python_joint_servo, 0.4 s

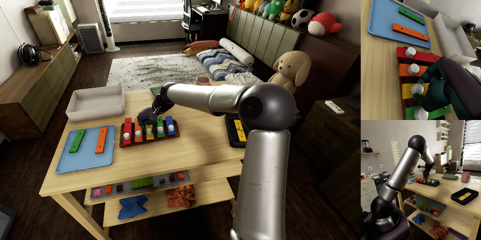R joints 7 39 38 81 5 40 -51, 580 263 63, -1 -2 -100, 39 92 -2, 9, tips 13 29 124, 16 62 125, 6 44 66, -10 40 59, -21 40 54. Torso joints 546. Camera 27 150 613, 75 -4 -67, -5 -100 0
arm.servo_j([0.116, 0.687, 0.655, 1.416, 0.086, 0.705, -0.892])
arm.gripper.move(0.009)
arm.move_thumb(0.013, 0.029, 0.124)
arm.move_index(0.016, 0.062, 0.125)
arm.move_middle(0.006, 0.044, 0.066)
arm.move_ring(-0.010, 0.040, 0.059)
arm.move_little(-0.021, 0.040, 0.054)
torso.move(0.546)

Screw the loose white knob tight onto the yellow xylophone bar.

arm.servo_j([-0.492, 0.482, -0.041, 1.603, -0.124, 0.424, 0.210])
arm.gripper.move(0.000)
arm.move_thumb(0.018, 0.039, 0.122)
arm.move_index(0.018, 0.052, 0.122)
arm.move_middle(0.006, 0.045, 0.063)
arm.move_ring(-0.010, 0.042, 0.056)
arm.move_little(-0.021, 0.040, 0.052)
